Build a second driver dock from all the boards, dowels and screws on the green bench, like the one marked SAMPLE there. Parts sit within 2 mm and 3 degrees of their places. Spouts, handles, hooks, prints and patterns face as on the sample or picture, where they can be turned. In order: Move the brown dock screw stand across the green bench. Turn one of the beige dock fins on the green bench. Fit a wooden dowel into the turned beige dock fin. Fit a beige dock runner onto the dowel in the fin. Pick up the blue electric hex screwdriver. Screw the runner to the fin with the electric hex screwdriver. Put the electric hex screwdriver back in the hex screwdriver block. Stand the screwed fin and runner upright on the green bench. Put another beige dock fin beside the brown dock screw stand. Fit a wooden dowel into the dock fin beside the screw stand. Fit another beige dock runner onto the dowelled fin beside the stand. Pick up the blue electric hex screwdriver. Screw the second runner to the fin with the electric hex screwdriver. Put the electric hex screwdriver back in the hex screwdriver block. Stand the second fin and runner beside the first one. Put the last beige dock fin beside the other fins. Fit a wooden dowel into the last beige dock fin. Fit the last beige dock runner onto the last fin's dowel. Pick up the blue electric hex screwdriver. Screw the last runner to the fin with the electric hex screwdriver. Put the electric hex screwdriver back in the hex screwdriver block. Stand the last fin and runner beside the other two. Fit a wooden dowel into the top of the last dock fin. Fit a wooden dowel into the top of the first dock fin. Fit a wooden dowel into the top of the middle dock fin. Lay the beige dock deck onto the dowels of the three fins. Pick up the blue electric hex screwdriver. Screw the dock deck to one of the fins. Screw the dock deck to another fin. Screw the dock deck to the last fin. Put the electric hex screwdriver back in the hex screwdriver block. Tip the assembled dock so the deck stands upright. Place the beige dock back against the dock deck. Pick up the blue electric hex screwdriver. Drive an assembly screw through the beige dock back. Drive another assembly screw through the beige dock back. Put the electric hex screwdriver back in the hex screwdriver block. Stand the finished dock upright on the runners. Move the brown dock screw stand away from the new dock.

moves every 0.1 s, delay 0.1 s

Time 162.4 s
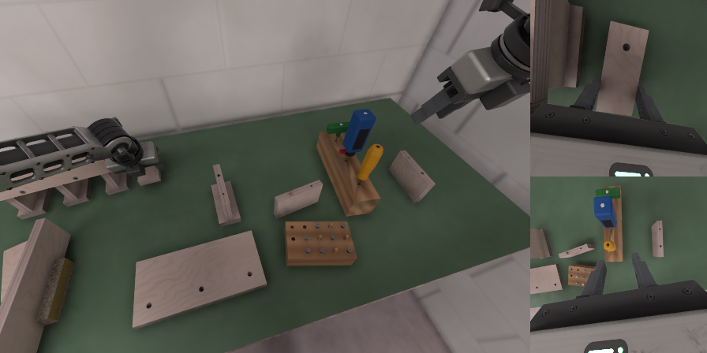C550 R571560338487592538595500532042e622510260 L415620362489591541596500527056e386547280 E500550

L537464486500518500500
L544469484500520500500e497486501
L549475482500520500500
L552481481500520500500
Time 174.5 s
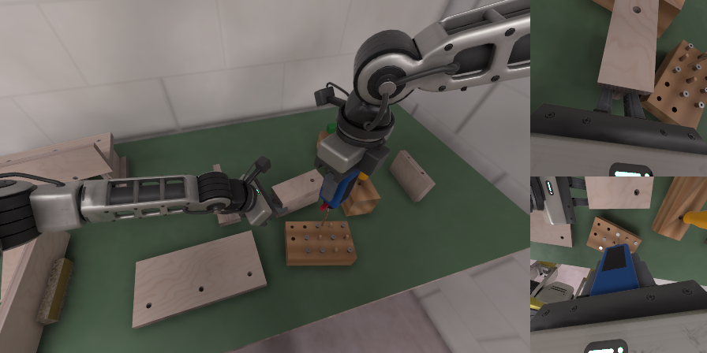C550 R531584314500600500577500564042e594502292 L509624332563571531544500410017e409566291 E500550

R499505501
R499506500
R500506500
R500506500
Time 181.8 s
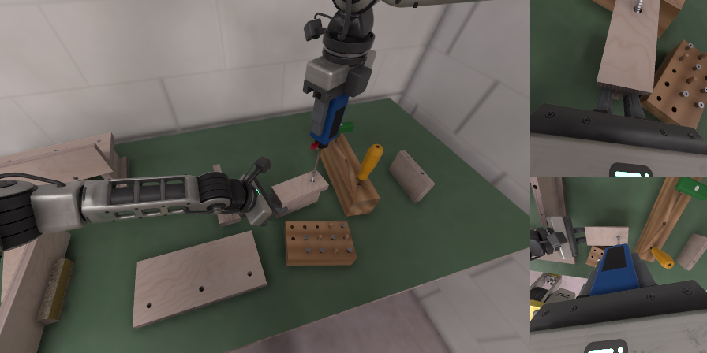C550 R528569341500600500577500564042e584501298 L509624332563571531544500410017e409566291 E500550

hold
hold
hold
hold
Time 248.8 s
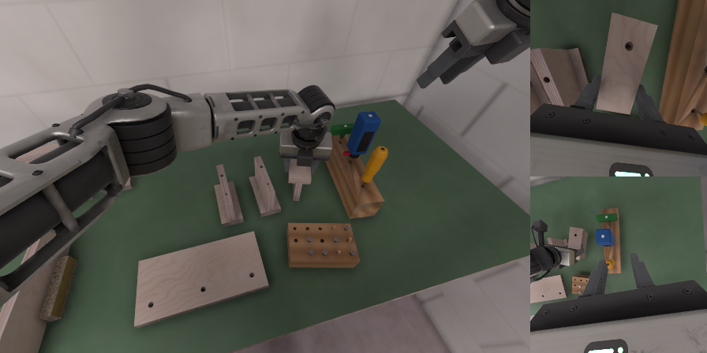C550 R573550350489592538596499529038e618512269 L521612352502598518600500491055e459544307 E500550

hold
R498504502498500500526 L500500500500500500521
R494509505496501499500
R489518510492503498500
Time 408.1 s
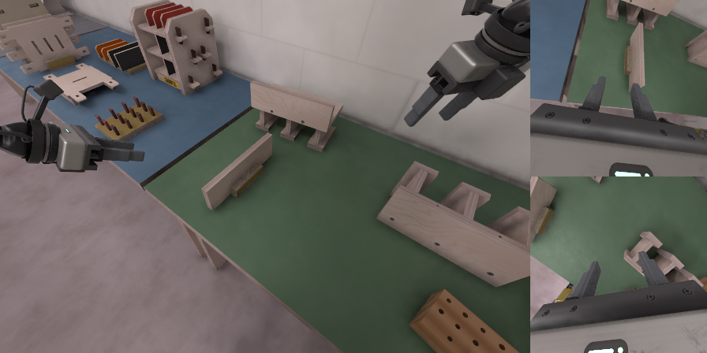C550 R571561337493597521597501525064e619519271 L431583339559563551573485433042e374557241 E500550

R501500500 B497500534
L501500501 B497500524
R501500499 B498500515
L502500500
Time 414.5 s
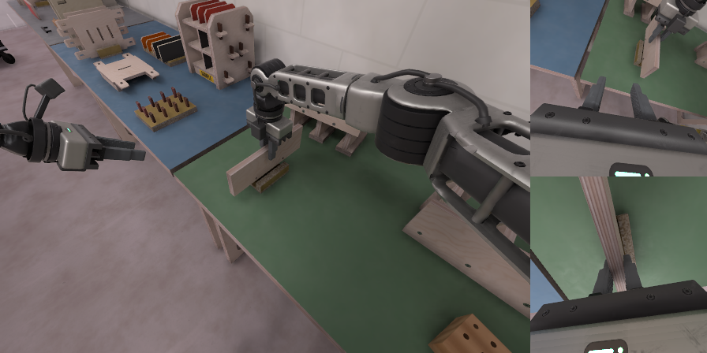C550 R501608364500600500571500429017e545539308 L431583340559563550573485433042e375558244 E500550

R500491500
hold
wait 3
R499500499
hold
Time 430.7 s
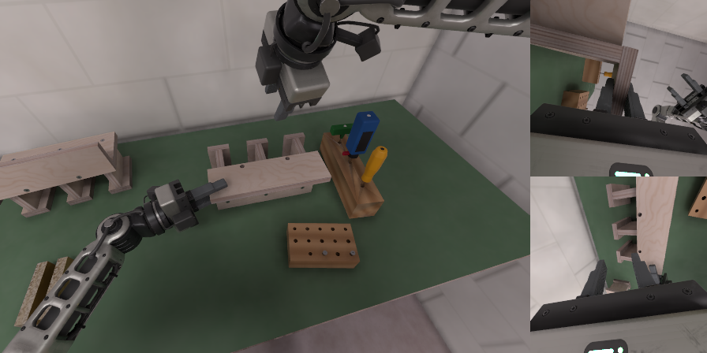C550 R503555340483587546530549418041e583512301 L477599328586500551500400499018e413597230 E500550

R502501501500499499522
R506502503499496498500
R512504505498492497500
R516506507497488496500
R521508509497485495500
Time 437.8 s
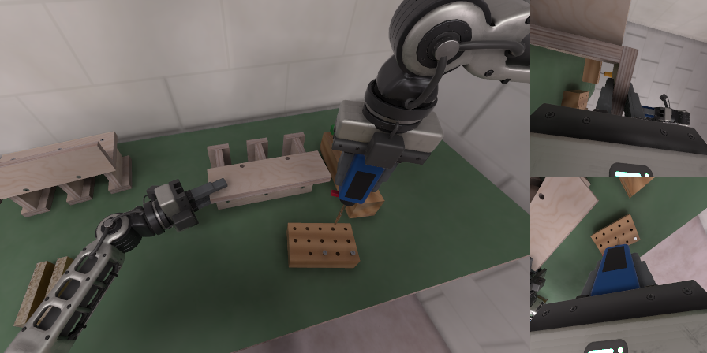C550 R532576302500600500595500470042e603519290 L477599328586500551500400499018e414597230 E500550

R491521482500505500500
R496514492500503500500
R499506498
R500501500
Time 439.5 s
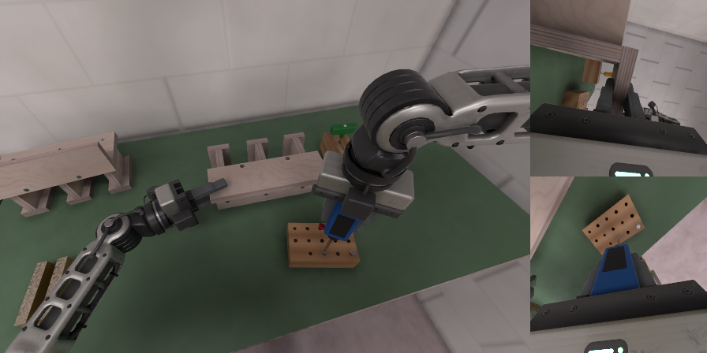C550 R530586299500600501594500465042e602524292 L477599328586500551500400499018e414597230 E500550

hold
hold
R500501499
R500495499
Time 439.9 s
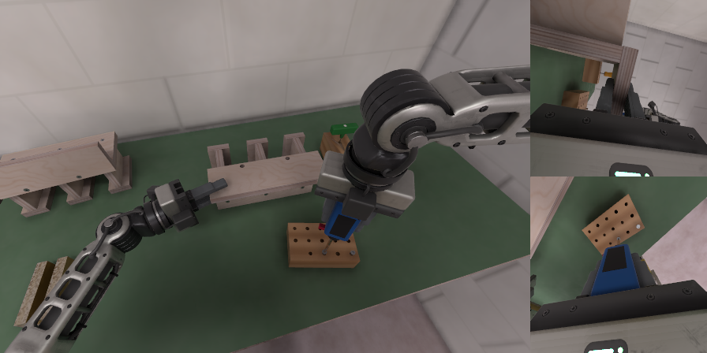C550 R531586299500600501594500465042e602524292 L477599328586500551500400499018e414597230 E500550

R500483500
R500470500
R500464500e500480497
R499464501e500479497
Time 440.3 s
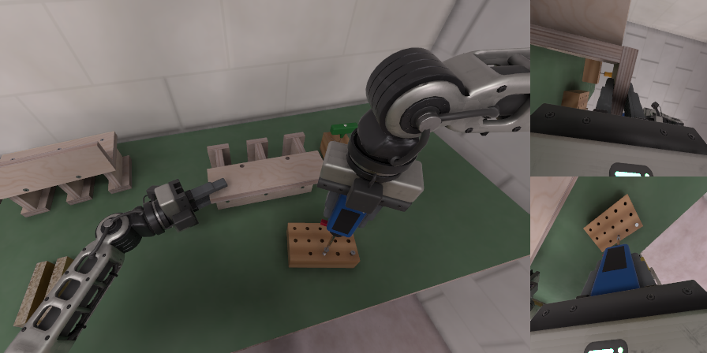C550 R531578299500600500594500465042e602519291 L477598328586500551500400499018e414597230 E500550

R497468503e497482499
R494472505
R485469513
R476463521
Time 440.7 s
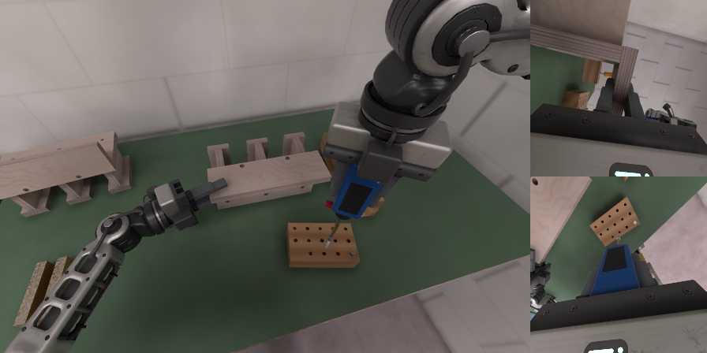C550 R529565300500600500594500465042e599512292 L477598328586500551500400499018e413597230 E500550

R468465527
R463472531
R460479535
R458483536
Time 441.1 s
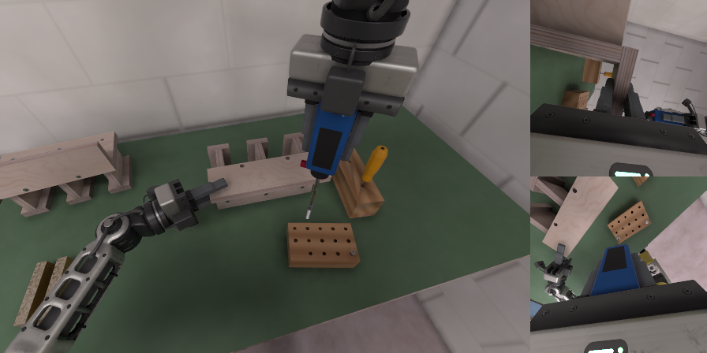C550 R515552312500600499594499465042e582506300 L477598328586500551500400499018e413597230 E500550

R457487537
R457490538
R457493538
R459495536
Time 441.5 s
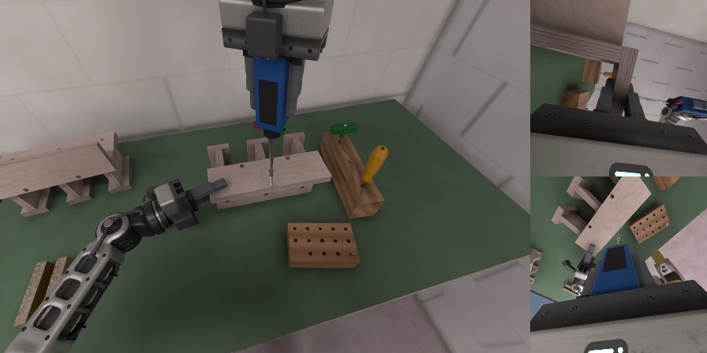C550 R497546328500600499594499465042e561504305 L477598328586500551500400499018e414597230 E500550

R467499529
R478503521
R490504512
R497503505
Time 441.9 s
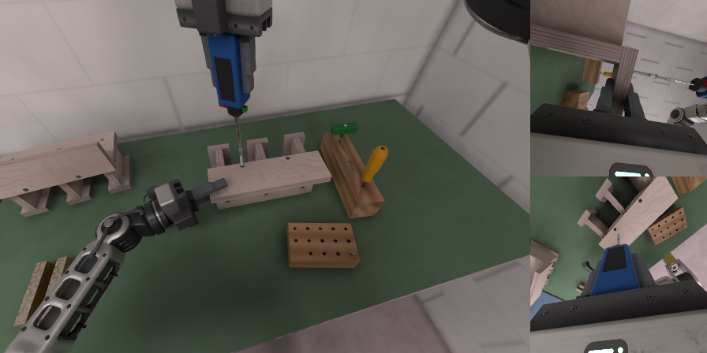C550 R484547338500600500594500465042e547505305 L477598328586500551500400499018e414597230 E500550

R500502501
hold
hold
hold
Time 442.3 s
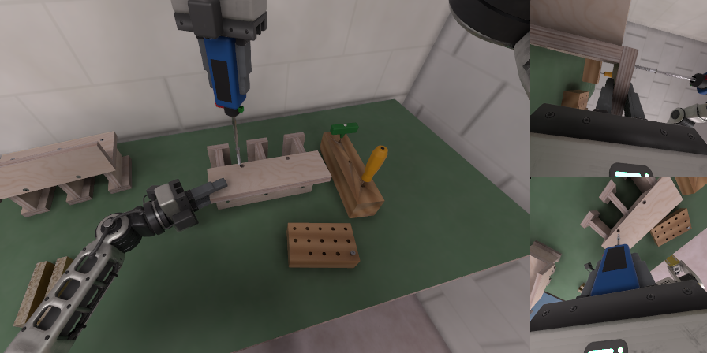C550 R484548339500600500594500465042e547505305 L477598328586500551500400499018e413597230 E500550

R501500502
R502502504
R503504505
R502505505
R501506503
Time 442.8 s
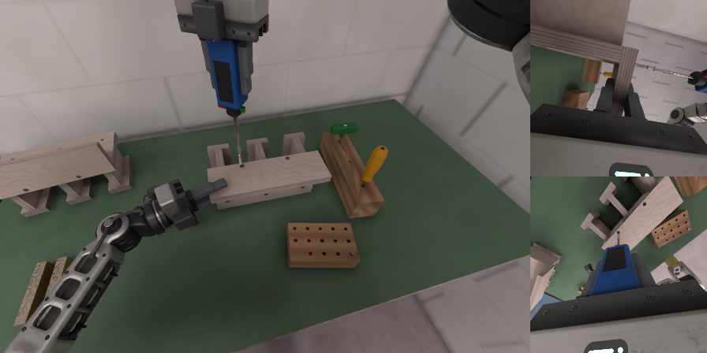C550 R485549341500600500594500465042e547506306 L477598328586500551500400499018e414597230 E500550

R500506500
R500506499
R500507500
R500508500
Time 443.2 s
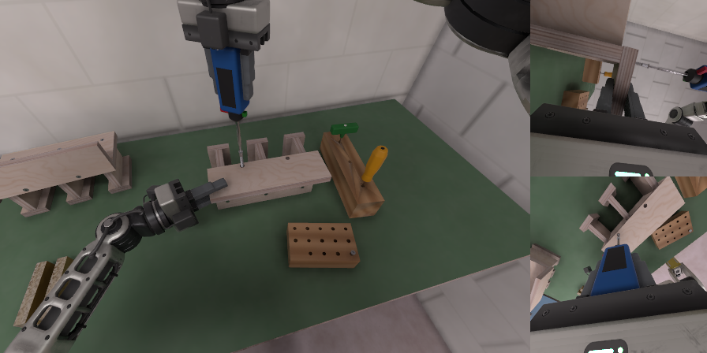C550 R485552341500600500594500465042e548508306 L477598328586500551500400499018e413597230 E500550

R500508500
R500508500
R500508500
R500507500
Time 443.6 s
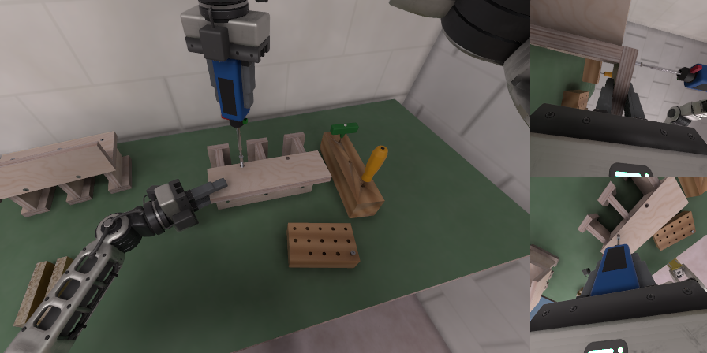C550 R485556341500600500594500465042e548509307 L477598328586500551500400499018e413597230 E500550

R500508501
hold
hold
hold
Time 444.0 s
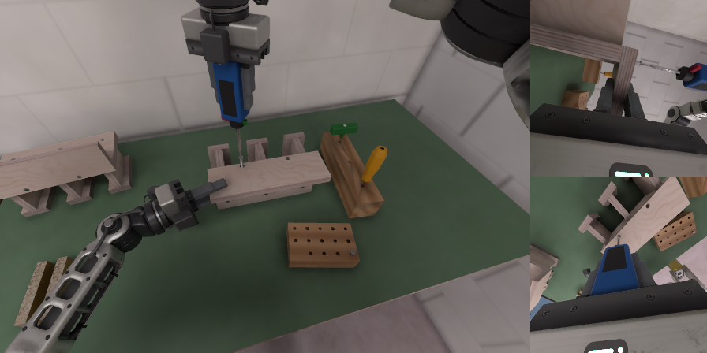C550 R485556341500600500594500465042e548509307 L477598328586500551500400499018e414597230 E500550

hold
R500510501
R500515501
R500520501
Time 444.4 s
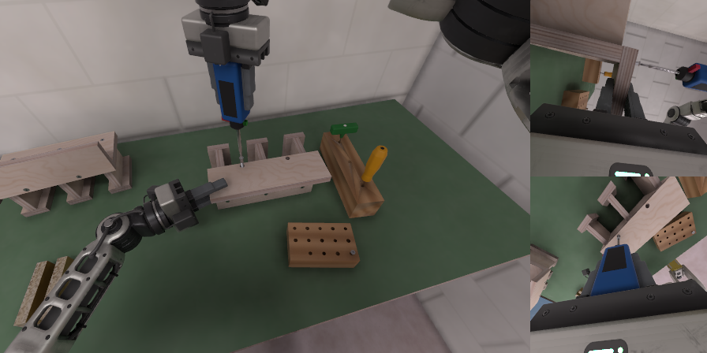C550 R485556341500600500594500466042e548510307 L477598328586500551500400499018e414597230 E500550

R500524501
R500524502
R500524502
hold
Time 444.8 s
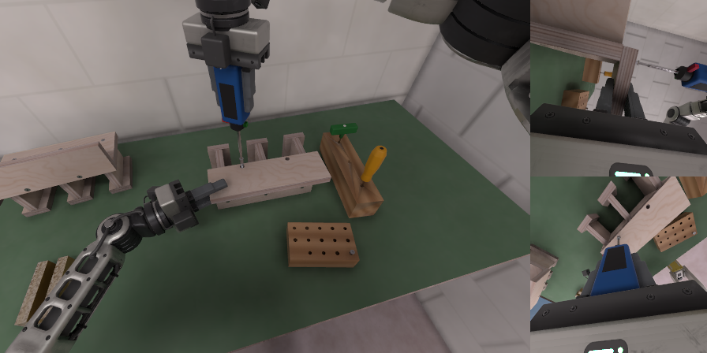C550 R485557341500600501594500466042e548510308 L477599329586500551500400499018e414597231 E500550

hold
hold
hold
R499521502
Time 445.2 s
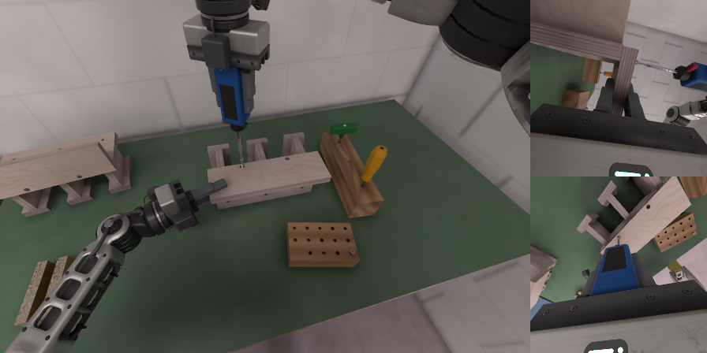C550 R485558341500600501594500466042e548510308 L477598329586500551500400499018e413597231 E500550

R499521502
R500522502
hold
R500522502
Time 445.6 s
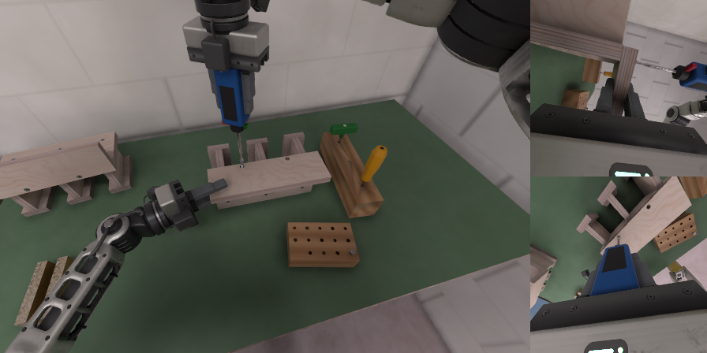C550 R485558341500600501594500466042e548511308 L477598329586500551500400499018e413597231 E500550

hold
hold
R500522502
hold
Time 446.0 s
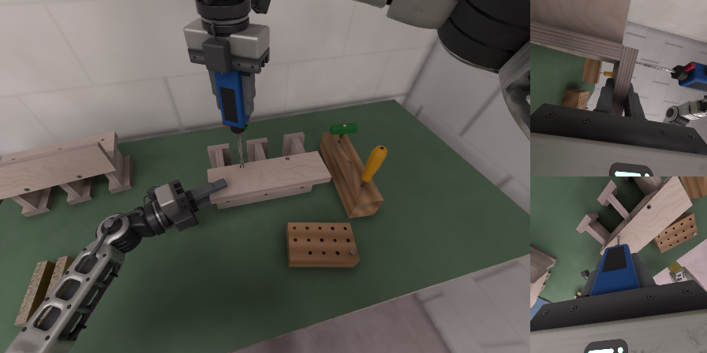C550 R485559341500600501594500467042e548511308 L477598328586500551500400499018e413597231 E500550

R500522502
hold
R500522502
R500522502
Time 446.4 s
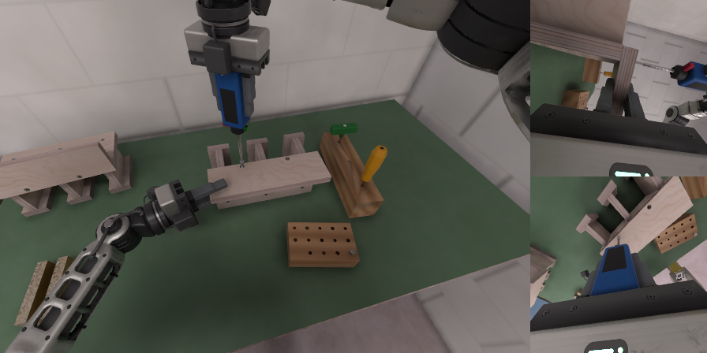C550 R485559341500600501594500467042e548511308 L477598329586500551500400499018e413597231 E500550

R500522502
hold
R500522502
R500522502
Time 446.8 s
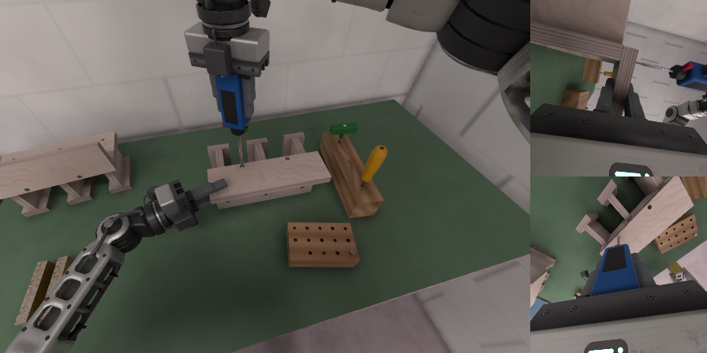C550 R485560341500600501595500467042e549512308 L477598329586500551500400499018e413597231 E500550

R500522502
R500522502
R500522502
R500522502
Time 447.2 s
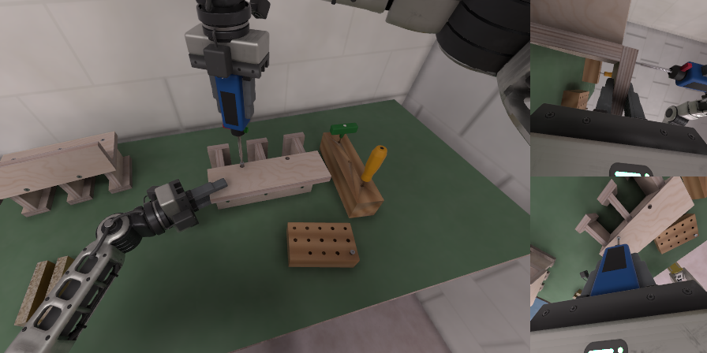C550 R485561341500600501595500468042e549512308 L477598329586500551500400499018e413597231 E500550

R500522502
R500522502
R500522502
R500523502
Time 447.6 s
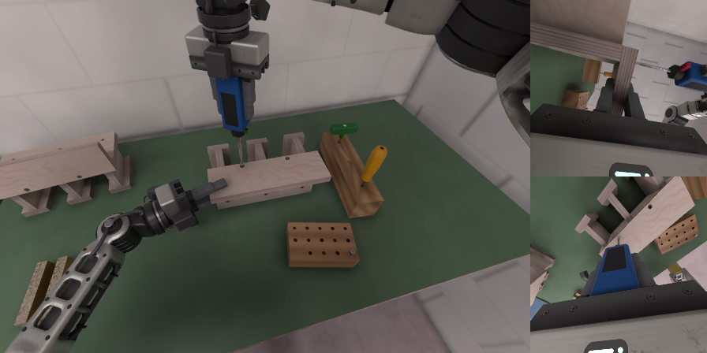C550 R485561341500600501595500468042e549512308 L477598329586500551500400499018e413597231 E500550

hold
R500523502
hold
R500523502
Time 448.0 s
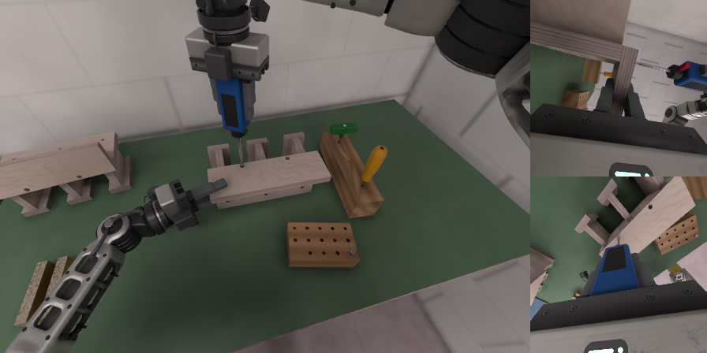C550 R485562341500600501595500468042e549512308 L477598329586500551500400499018e413597231 E500550

hold
R500523502
R500523502
R500523502
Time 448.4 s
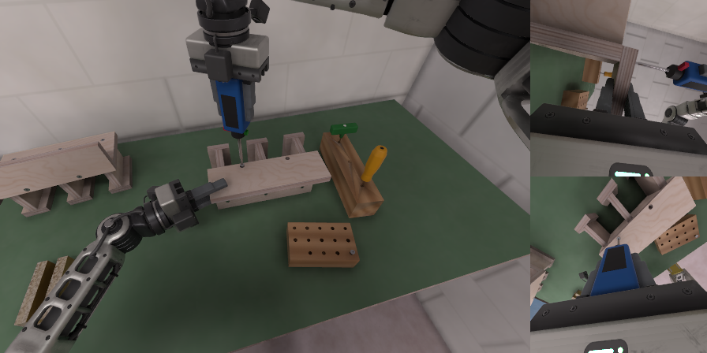C550 R485562341500600501595500468042e549513308 L477598329586500551500400499018e413597231 E500550

R500523502
R500523502
R500523502
R500523502
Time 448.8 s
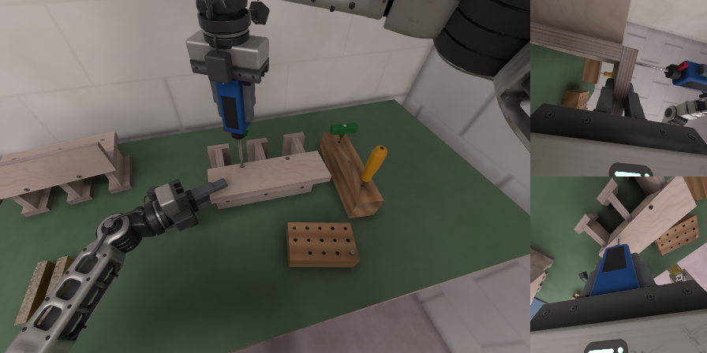C550 R485563341500600501595500468042e549513308 L477598329586500551500400499018e413597231 E500550

R500523502
R500523502
R500523502
hold
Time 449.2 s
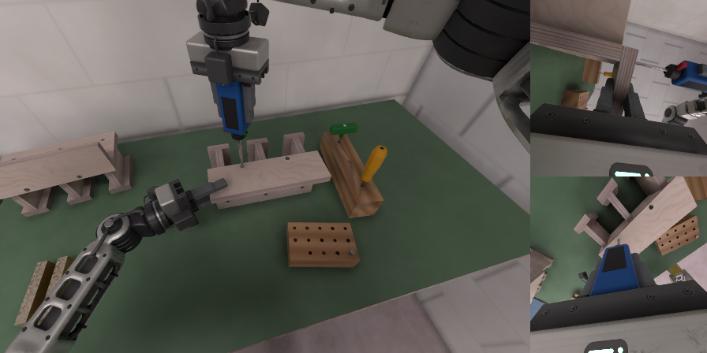C550 R485563341500600501595500469042e549513308 L477598329586500551500400499018e413597231 E500550

R500523502
hold
hold
R500524502
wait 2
R500521502
R500519502
R500514502
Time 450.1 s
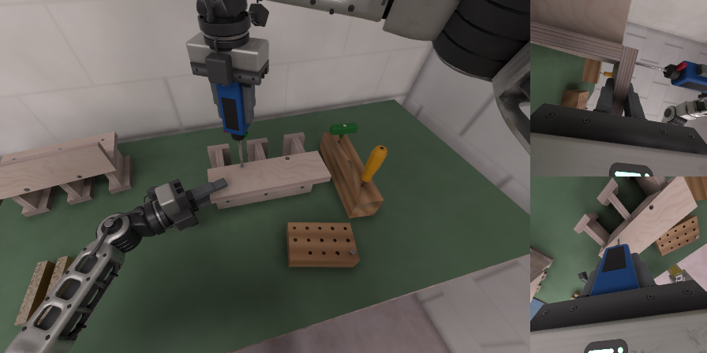C550 R485563341500600501595500469042e549513308 L477598329586500551500400500018e413597231 E500550

R500508501
R500504501499503501500
R500500501499500501500
R500498501500497500500
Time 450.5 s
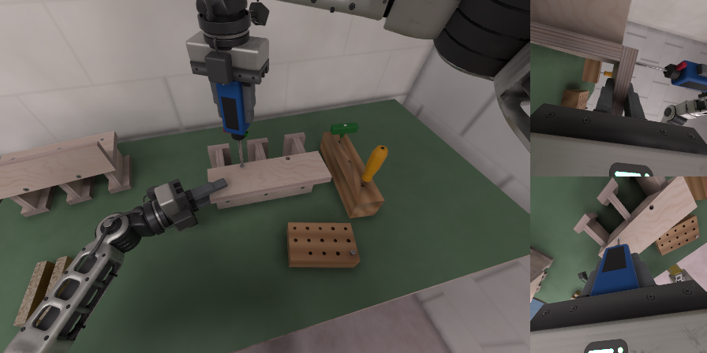C550 R485563341500600500595500469042e549513308 L477598328586500551500400500018e413597230 E500550

R499496501500494500500
R500493500500493500500
R501491499500494500500
R507488495500498500500
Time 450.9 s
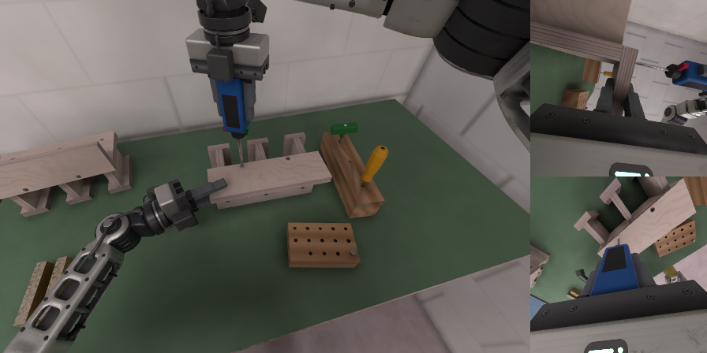C550 R485561341500600500597500477042e549512307 L477598328586500551500400500018e413597230 E500550

R515486489500502500500
R528490480500507500500
R539497472500511500500
R545502467500514500500
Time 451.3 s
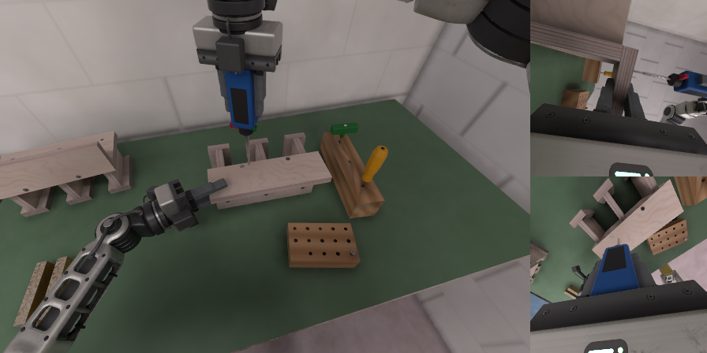C550 R494557335500600500596500471042e563509306 L477598328586500550500400500018e413597230 E500550

R546504466499514500500
R546507466499514500500
R546509466499514500500
R546511466499514500500
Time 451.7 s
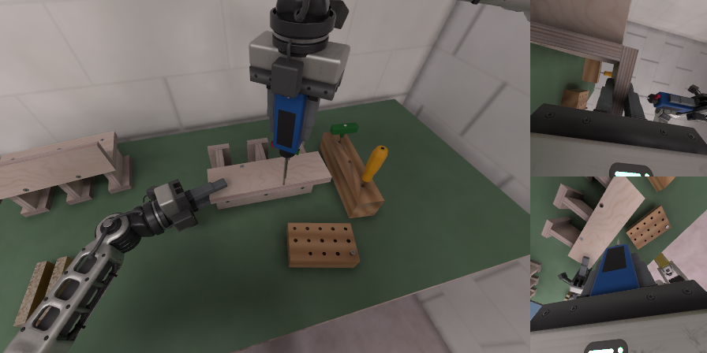C550 R513559320500600501588501453042e585510300 L477598328586500550500400500018e413597230 E500550

R545513467499514500500
R544517468499514500500
R542522469499514499500
R537530472499514499500
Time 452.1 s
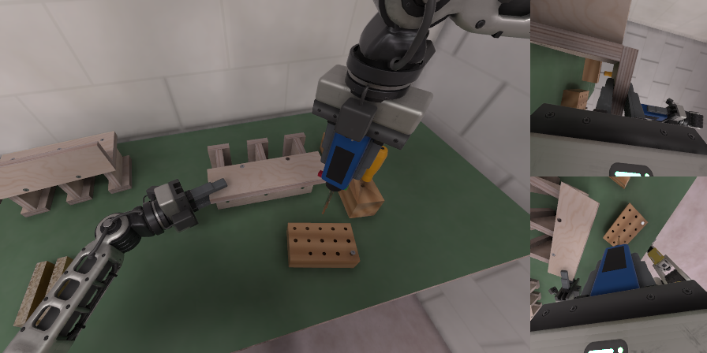C550 R532566307499600500577501436042e604515288 L477598328586500550500400500018e413597230 E500550

R531535477500513500500e530516471
R520532485500510500500
R511525492500507500500
R504516497
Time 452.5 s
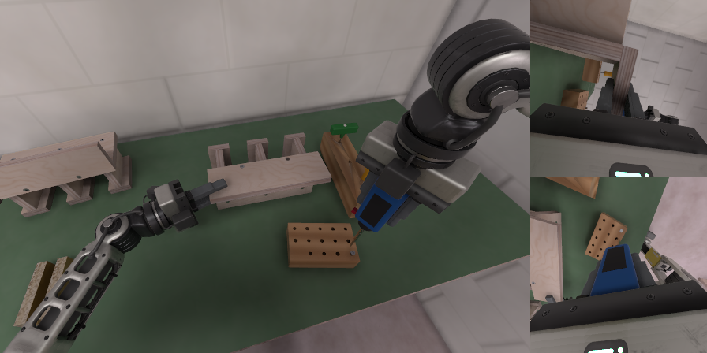C550 R543579298499600501565501424042e613521279 L477598328586500550500400500018e413597230 E500550

R501507499
R500501501
hold
hold
